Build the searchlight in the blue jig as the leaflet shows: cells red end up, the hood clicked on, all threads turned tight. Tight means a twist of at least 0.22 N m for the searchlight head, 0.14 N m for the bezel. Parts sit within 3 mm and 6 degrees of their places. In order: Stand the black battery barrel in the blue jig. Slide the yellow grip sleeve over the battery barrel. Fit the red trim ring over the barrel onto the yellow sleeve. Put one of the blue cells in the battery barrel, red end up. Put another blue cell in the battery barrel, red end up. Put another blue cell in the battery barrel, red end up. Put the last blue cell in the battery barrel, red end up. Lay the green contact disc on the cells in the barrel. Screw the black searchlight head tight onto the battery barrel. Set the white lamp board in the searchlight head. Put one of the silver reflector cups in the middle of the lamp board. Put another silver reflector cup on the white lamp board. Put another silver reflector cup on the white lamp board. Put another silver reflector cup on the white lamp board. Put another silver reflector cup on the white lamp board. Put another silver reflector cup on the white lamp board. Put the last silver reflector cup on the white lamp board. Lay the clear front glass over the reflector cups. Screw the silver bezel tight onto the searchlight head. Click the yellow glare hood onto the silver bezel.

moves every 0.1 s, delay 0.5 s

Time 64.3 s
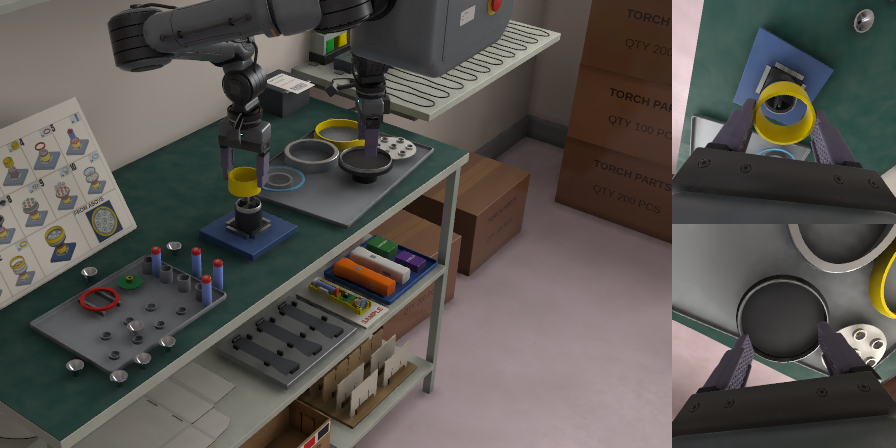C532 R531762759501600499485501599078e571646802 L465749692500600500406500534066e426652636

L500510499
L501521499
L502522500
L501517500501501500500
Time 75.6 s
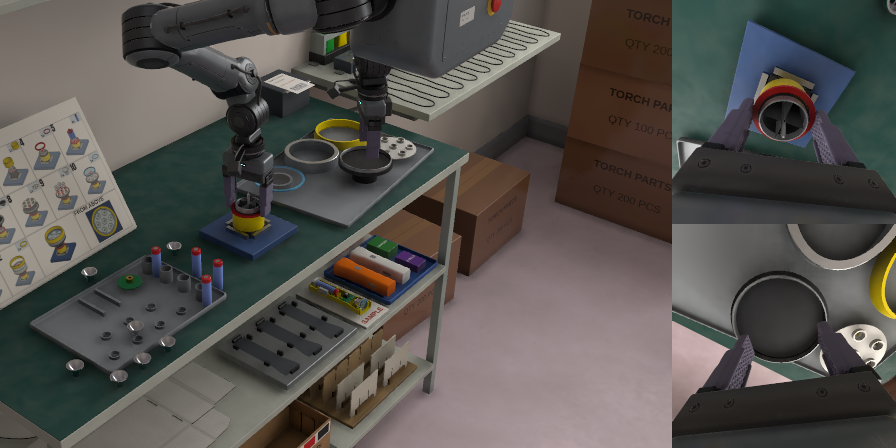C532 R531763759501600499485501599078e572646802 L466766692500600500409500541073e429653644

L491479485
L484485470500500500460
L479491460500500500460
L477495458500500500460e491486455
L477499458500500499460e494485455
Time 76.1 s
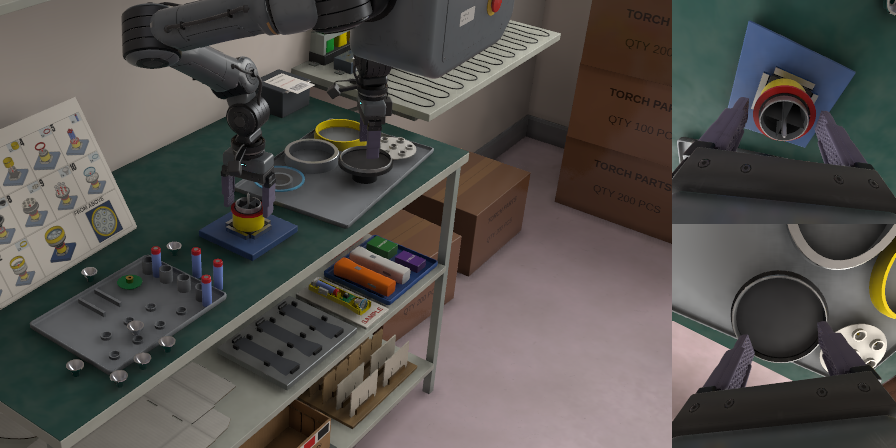C532 R531763759501600499485501599078e572646802 L466763692500600500409500541081e428650643

L477501458500500499471e498489451
L478503457500500500500e504498445
L479506459e508502450
L483509467e507500465
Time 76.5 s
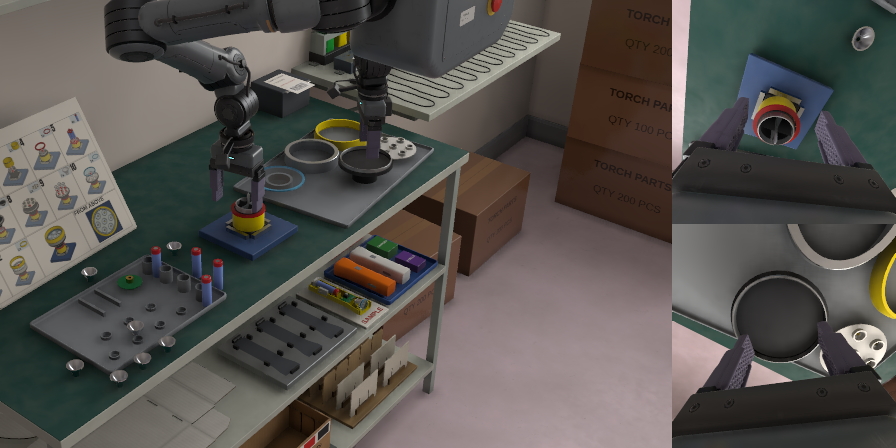C532 R531763759501600499485501599078e572646802 L459757681500600500409500541077e424646631

L488510478
L494507490
hold
hold
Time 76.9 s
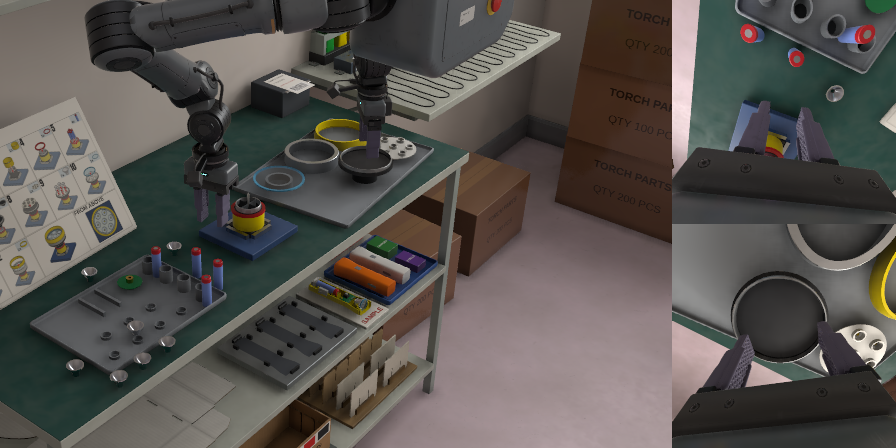C532 R531763759500600499485501599078e572646802 L449758662500600500409500541034e422642609

hold
hold
hold
L500508500500500500496
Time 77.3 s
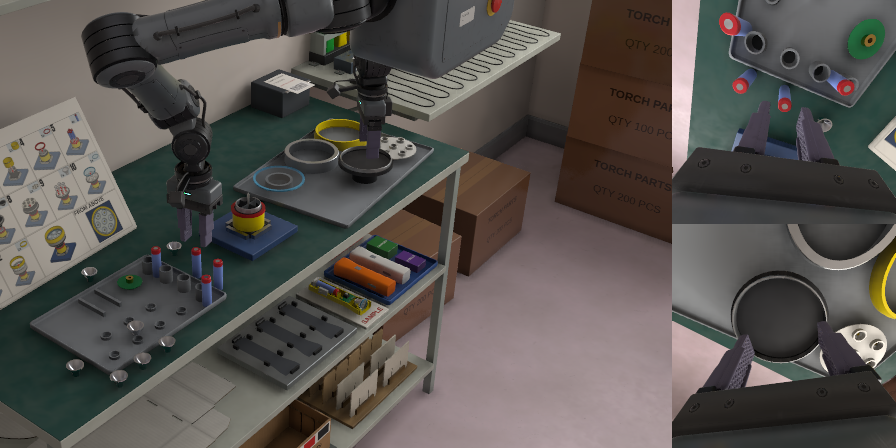C532 R531763759501600499485501599078e572646802 L443761652500600500409500541034e425642599

L500515500
L500517499e504514501
L500514500e505514498
L500508499
hold
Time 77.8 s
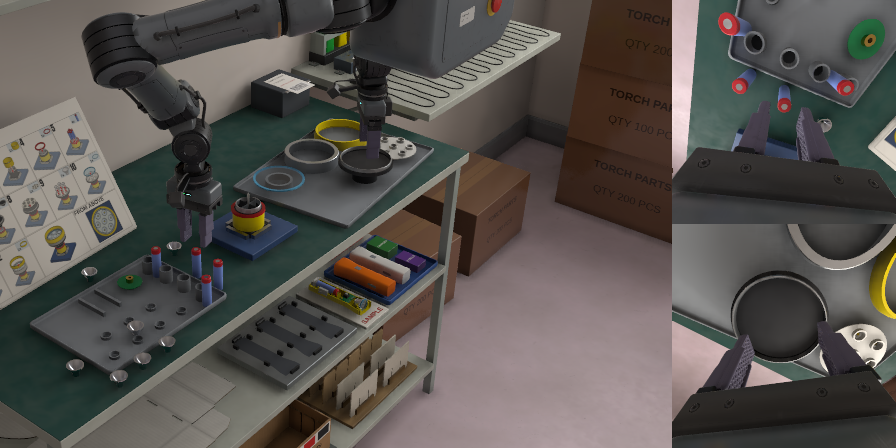C532 R531763759501600499485501599078e572646802 L443762652500600500409500541034e425642599

L499500500
L500500500500500500484
hold
hold
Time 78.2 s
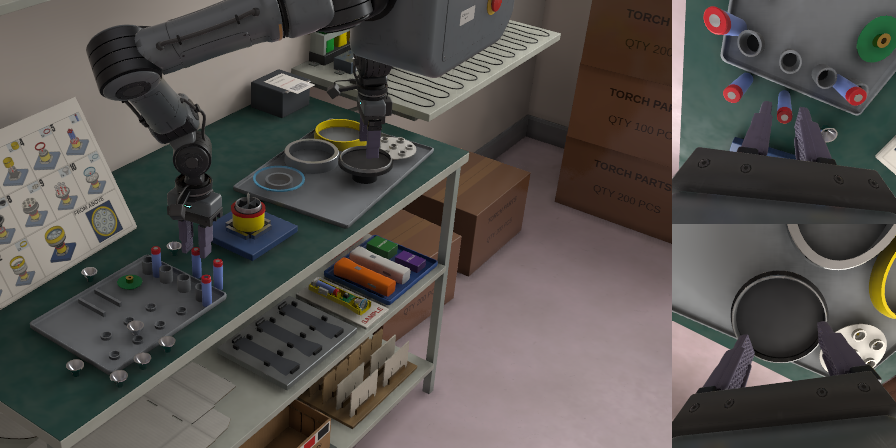C532 R531763759501600499485501599078e572646802 L443768652500600500409500541030e426647599

hold
L500500500500500500496
hold
hold
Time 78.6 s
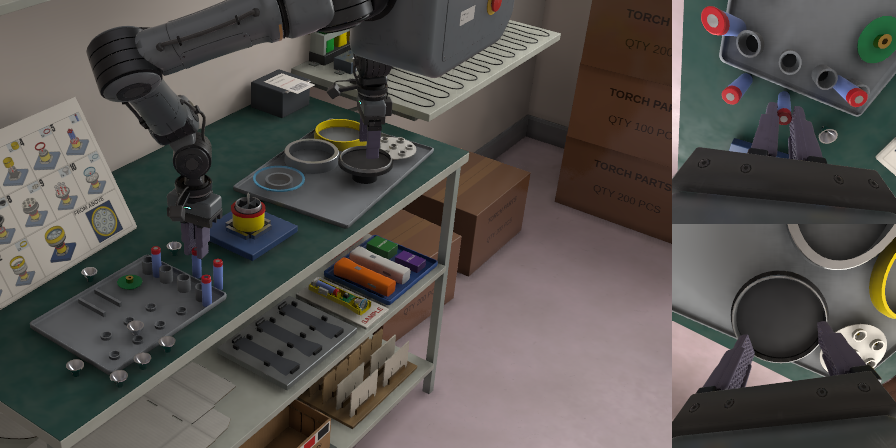C532 R531763759501600499485501599078e572646802 L443768652500600500409500541017e426648599

L500489500
L500478501
L502469507500497500500
L507464515500494500500
L512465525500492500500
L516470532500491500500e491492530
L519476538499491500500
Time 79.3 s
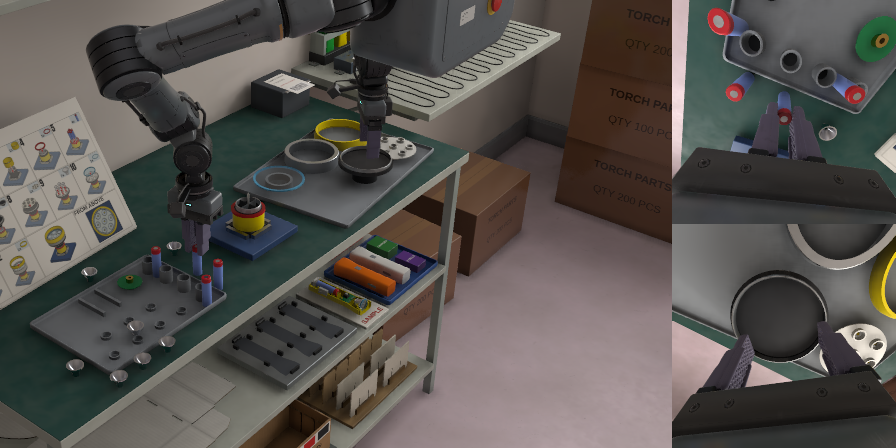C532 R531763759501600499485501599078e572646802 L443765652500600500409500541017e426647599

L519480541500492500500
L520484542500492499500
L521487542500492499500
L521491543500492500500e502503550
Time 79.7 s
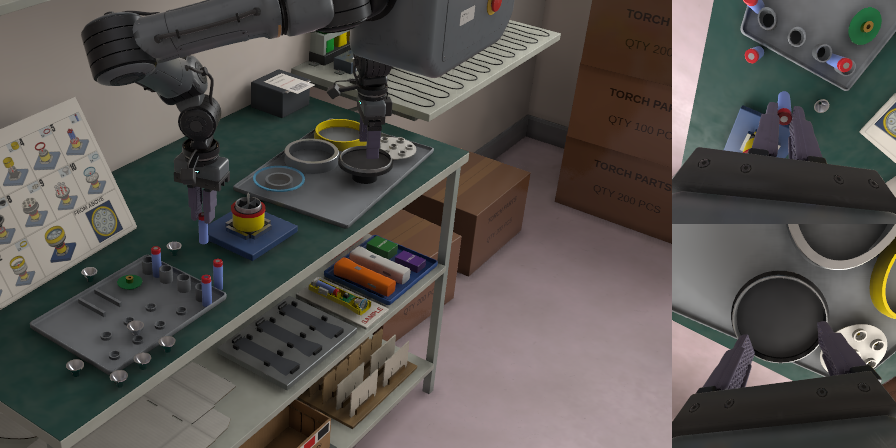C532 R531763759501600499485501599078e572646802 L447750660500600501405500532017e424642599

L521494541500492500500e505503548
L517500533500493500500e506504537
L511505523500495500500e507508525
L506505511e504505512
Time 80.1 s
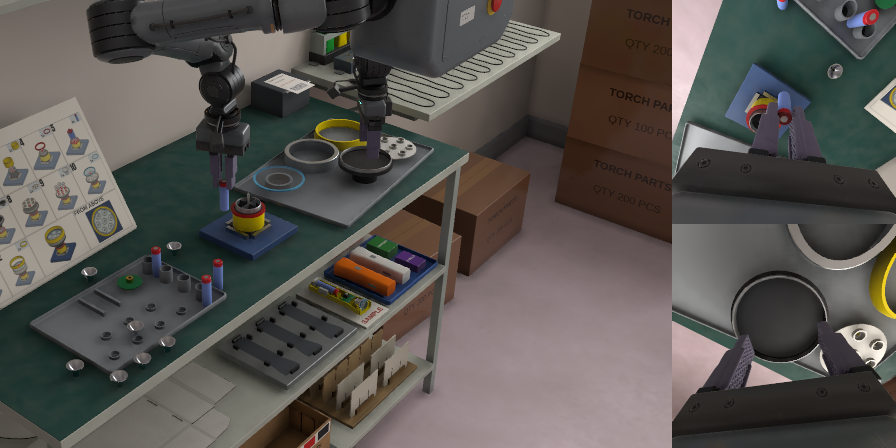C532 R531763759501600499485501599078e572646802 L457741680500600500402500518017e422642623

L502501503501499500500
hold
L499500500
L500502500
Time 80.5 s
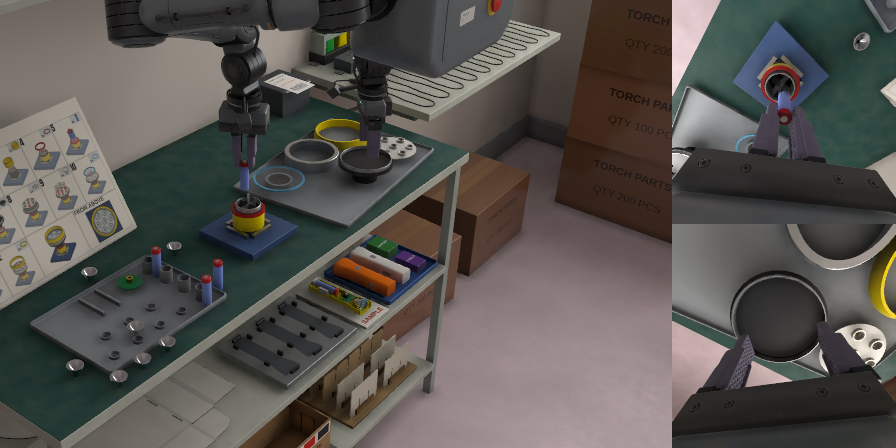C532 R531762759501600499485501599078e572646802 L465741693500600500400500509017e424643638

L499509501499500500500
L498516501
L499517501
L500515500
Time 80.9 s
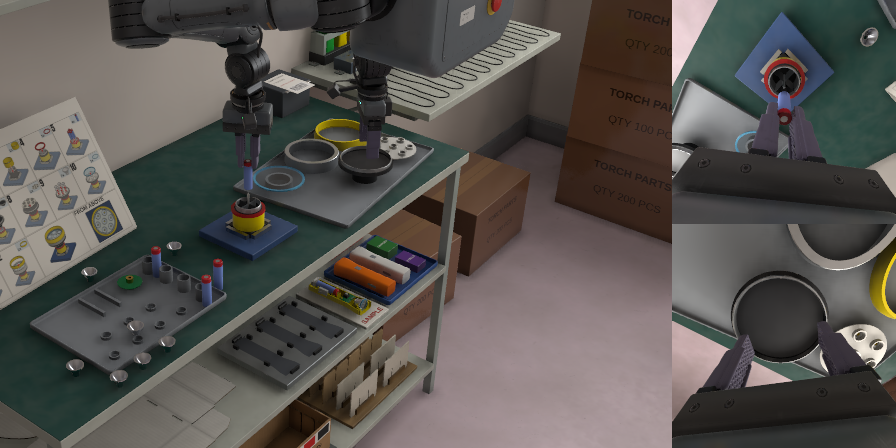C532 R531763759501600499485501599078e572646802 L466741695500600501400500507017e425644641

L500514499
L500515500
L500519500
L500523500
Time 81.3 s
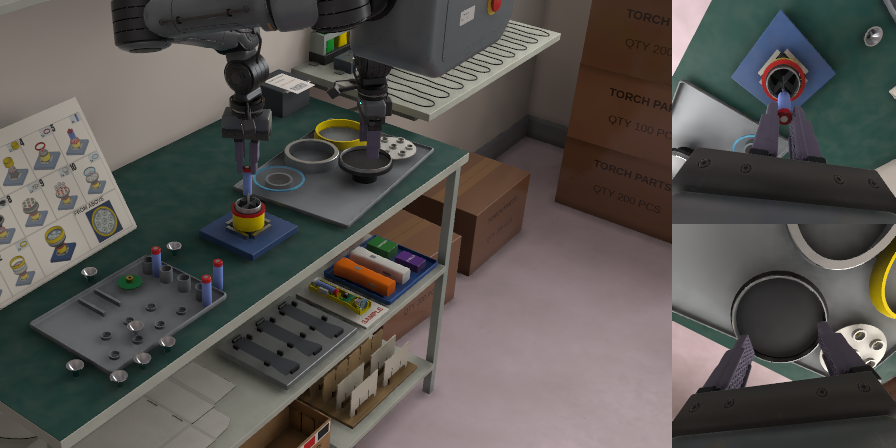C532 R531763759501600499485501599078e572646802 L465746696500600500400500507017e426646642

L500521500
L500515500
L500508500
hold
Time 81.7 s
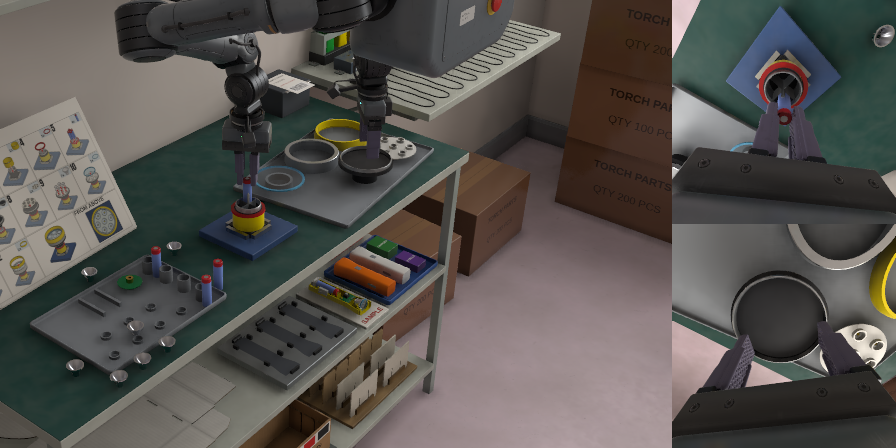C532 R531763759501600499485501599078e572646802 L465754696500600500400500507017e428651642

hold
hold
L500501500500500500510
L500501500500500500505
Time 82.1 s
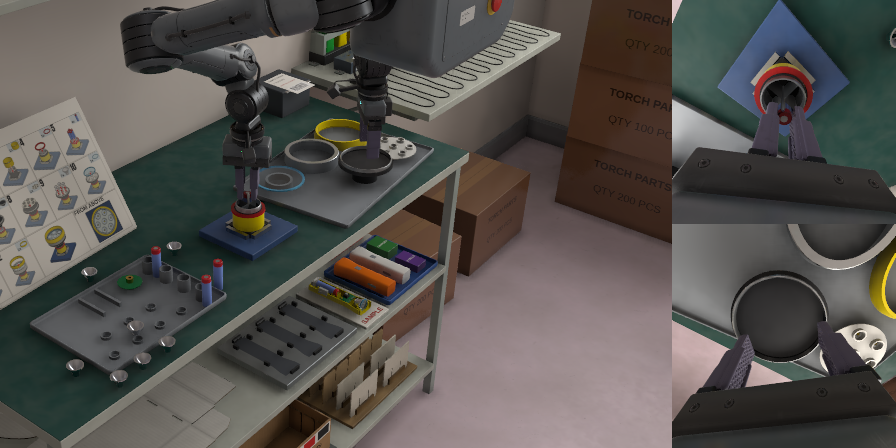C532 R531763759501600499485501599078e572646802 L465761696500600500400500507017e429655642

hold
hold
hold
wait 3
L500483500e495489500
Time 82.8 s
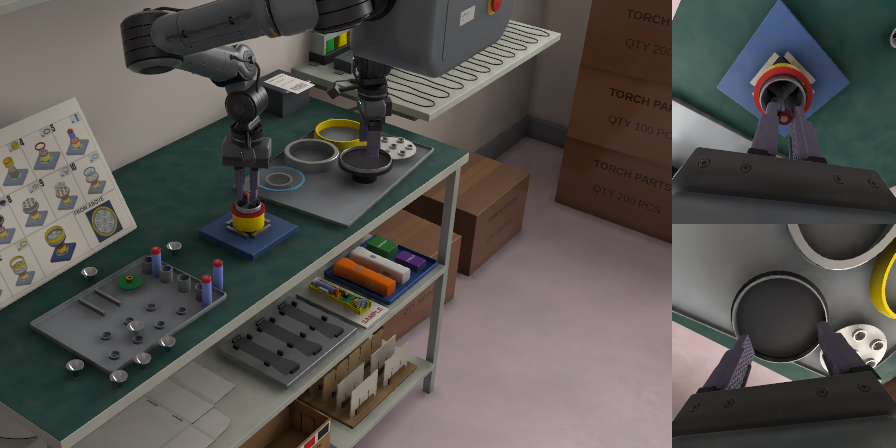C532 R531763759501600499485501599078e572646802 L465761696500600500400500507025e429655642

L500469497e491480497
L496472482
L494484464500500500512
L492494454
L492500453
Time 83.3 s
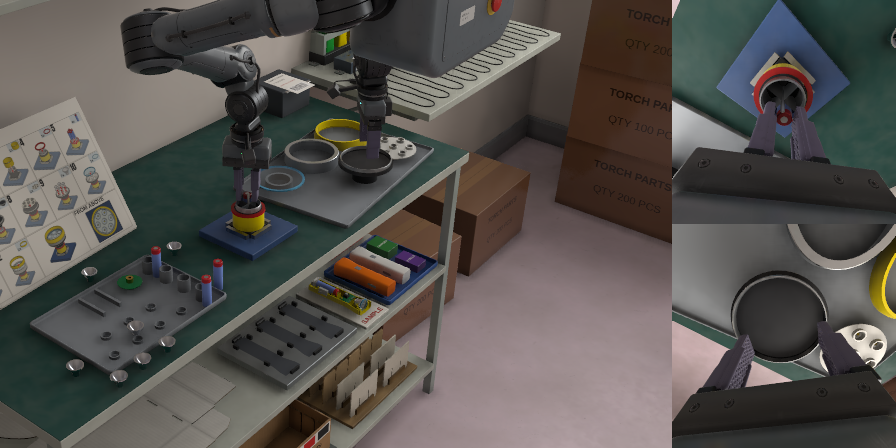C532 R531763759501600499485501599078e572646802 L465759695500600500400500507022e429654642

L492503453
L492505452e500492452
L492507453
L492508454
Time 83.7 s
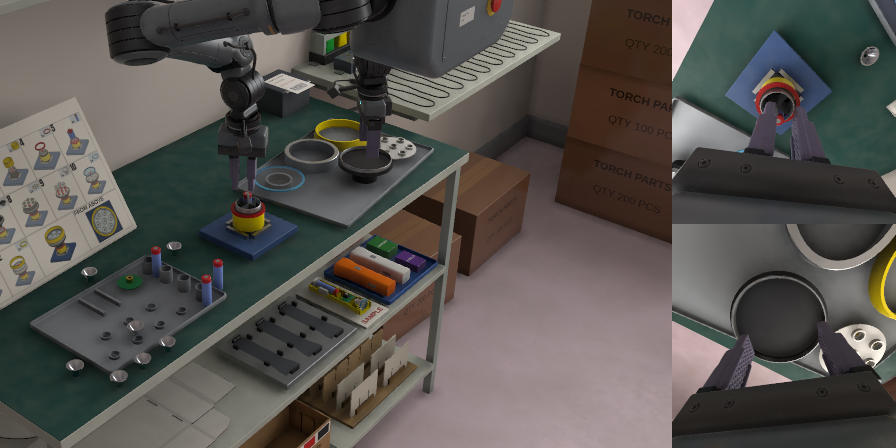C532 R531763759501600499485501599078e572646802 L463750685500600500400500507022e425649634

L493512454
L493515458
L495518469
L496517481
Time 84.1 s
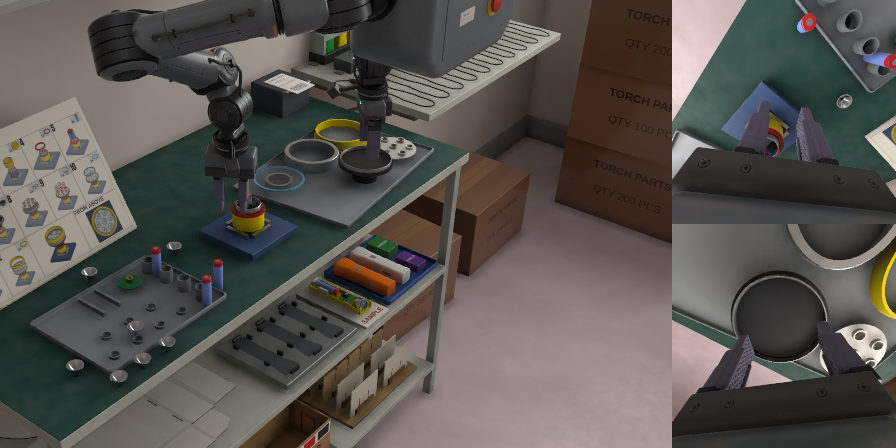C532 R531763759501600499485501599078e572646802 L459752664500600500400500507034e423646613

L499511492
hold
hold
hold
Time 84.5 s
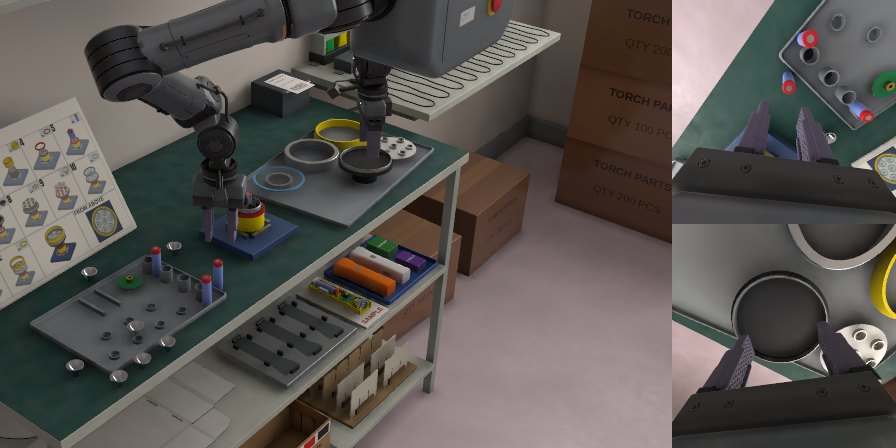C532 R531763759501600499485501599078e572646802 L455758644500600500400500507034e428645589

L499500500
L499501500500500500496
L500508500
L500515500e499506507
L500516500e498505508
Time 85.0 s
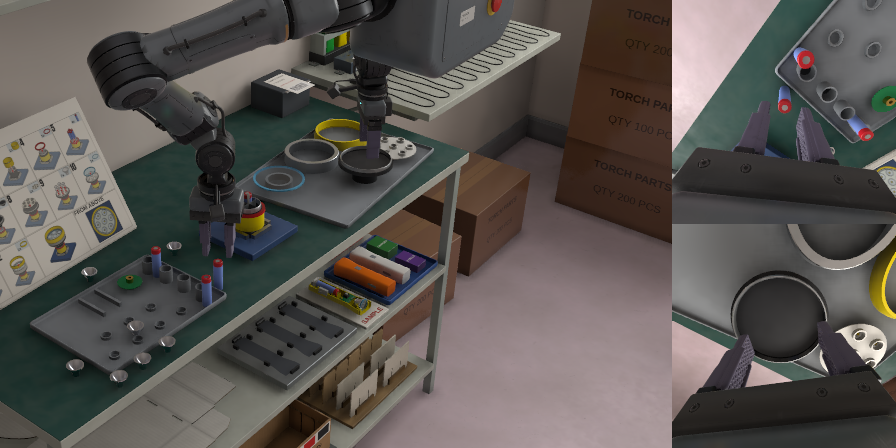C532 R531763759501600499485501599078e572646802 L455761642500600500400500507034e429645588

L500514500e500507505
L500508500e501505502
Le500501500
hold
L500500500500500500484
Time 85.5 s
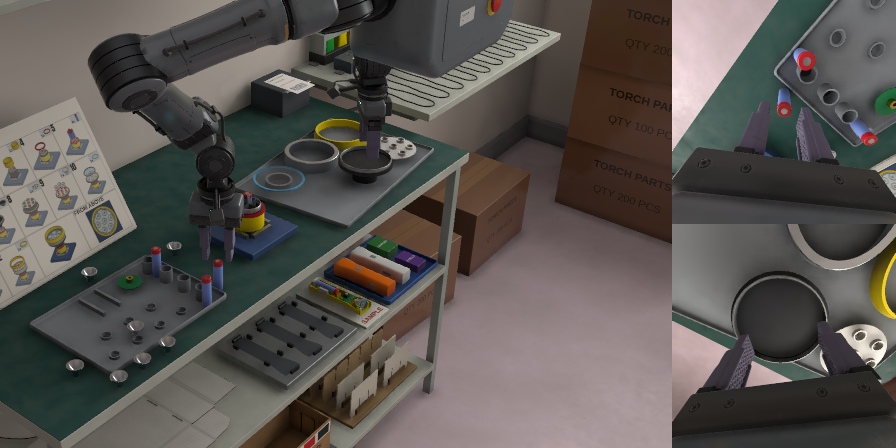C532 R531763759501600499485501599078e572646802 L455765642500600500400500507034e429647589

hold
hold
hold
L500500500500500500496
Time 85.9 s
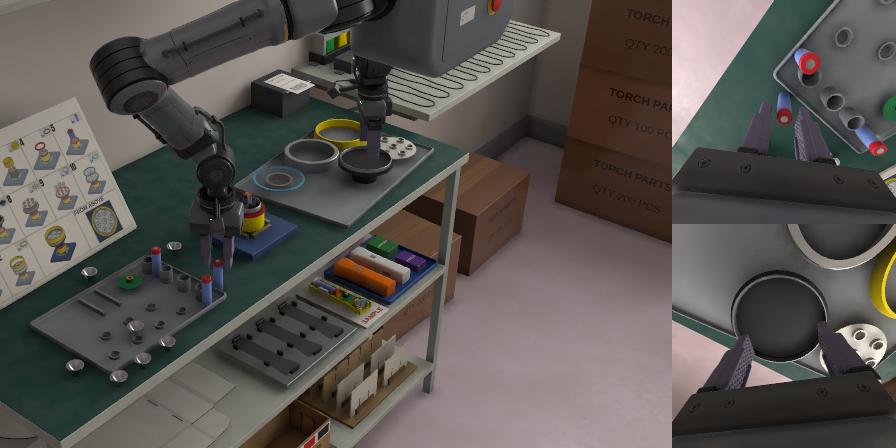C532 R531763759501600499485501599078e572646802 L455768642500600500400500507030e429649591

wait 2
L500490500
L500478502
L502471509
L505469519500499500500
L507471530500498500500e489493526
